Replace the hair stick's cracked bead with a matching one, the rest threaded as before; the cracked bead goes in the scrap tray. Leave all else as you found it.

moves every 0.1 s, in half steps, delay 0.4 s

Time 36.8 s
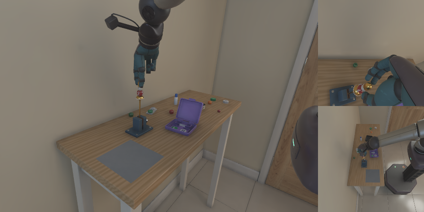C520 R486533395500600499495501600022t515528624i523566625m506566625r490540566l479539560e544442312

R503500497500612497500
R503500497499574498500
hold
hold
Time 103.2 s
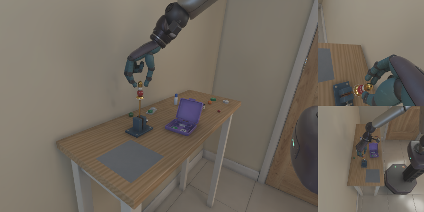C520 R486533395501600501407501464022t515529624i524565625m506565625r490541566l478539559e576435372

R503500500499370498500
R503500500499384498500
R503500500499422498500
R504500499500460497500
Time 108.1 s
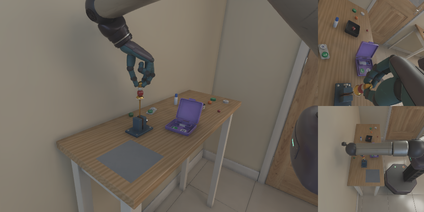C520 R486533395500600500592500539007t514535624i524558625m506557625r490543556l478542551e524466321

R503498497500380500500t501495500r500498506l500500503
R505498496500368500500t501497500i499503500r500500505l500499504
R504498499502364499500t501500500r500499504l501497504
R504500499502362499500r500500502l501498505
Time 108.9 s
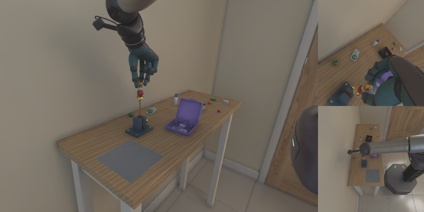C520 R486533395500600499523501597023t515528624i524566626m506566625r490541561l478539556e541445310

R502494499501412504500r500500502e577458616
R503494500500420503500
R503494500501424502500e567484614
R503492503501426502500e562494610
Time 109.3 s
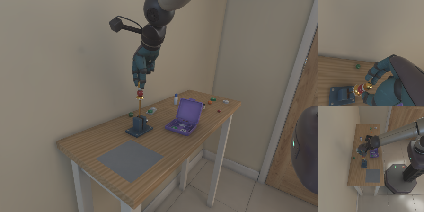C520 R486534395501600499450501587022t515528624i524566626m506566625r490541564l478539559e557430326

R501494502500424503500e554504604
R501494502498418501500
R501496502497408503500
R501494502497400503500
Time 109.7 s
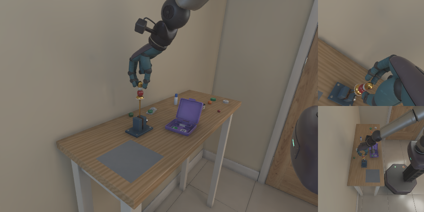C520 R486534395502600500416501555022t515528624i524566626m506566625r490541566l478539560e568427344

R500494503497386503500
R501494502497374503500
R501496502497366503500e475578604
R503498503497364503500
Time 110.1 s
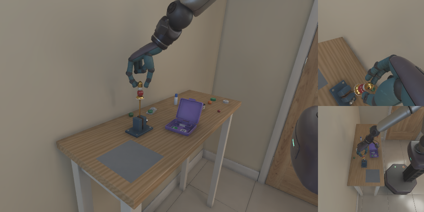C520 R486534395502600501400502509022t515528624i524566626m506566625r490541566l478539560e576430362

R503498503496364501500
R504500502497364500500
R504500502499370498500
R503500500499386498500
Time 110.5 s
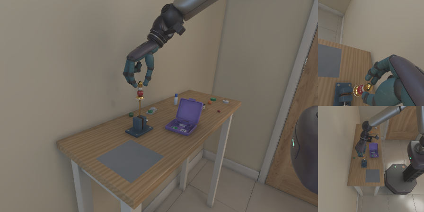C520 R486533395500600501419501441022t515528624i524566626m506566625r490541566l478539560e574442380

R504500499499424498500
R504500499500460497500
hold
hold
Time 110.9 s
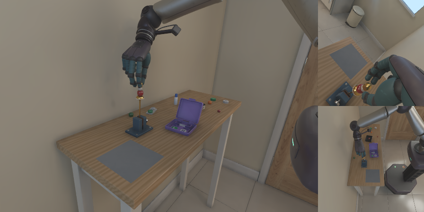C520 R486533396499600501484500401022t515528624i524566626m506566625r490541566l478539560e562457387

hold
Rt500501500i500498500m501499500
R502498499500502500500t500505500i500494500m501495500
R502498499500504500500
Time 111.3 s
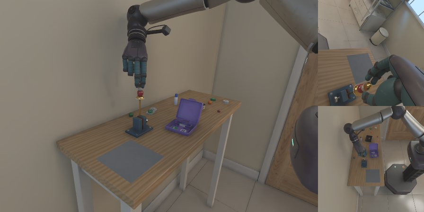C520 R486533395500600500509500400022t515528624i524566626m506566625r490541566l478539560e558460387

R502498499500510500500t500505500i500494500m500495500
R503498500500520500500t500504500i500494500m500495500
R504498499500556500500t500500499m500495500
R504498499500592500500t500499500i500499499m500497500
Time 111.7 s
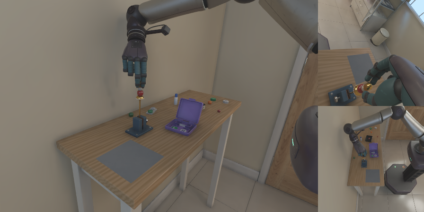C520 R486533395500600500508500400015t515532624i524561626m507562625r490541566l478539560e558460387

R504498499498620501500t501508498i499495498m499498499l501500499
R503498500498634501500t502515496i498493497m499496497r500500497l501500497
R504498499498638501500t502520493i498491497m499494496e571406435
R504498499501638502500r500500497
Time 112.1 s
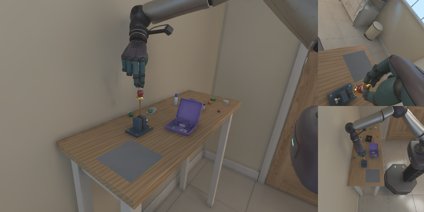C520 R486533395500600501482501402011t515532624i524558626m507558626r490541566l478539560e563455387

R504498499501638502500t502518494i498491497r500500497l501501497
R503498497501636502500
R503498497501622502500m500494498r500500497
R502498499501608502500r500501497l500500498
